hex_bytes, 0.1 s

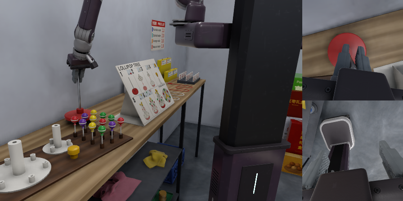R 501 78 1238, 0 100 0, 98 0 22, 94. L -330 199 995, -30 89 35, 75 -1 66, 14. Base. Camera 401, 1 28 96, 100 -3 0

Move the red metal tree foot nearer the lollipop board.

8047FF8018008008000007EA7FC831800800800FEB800800800
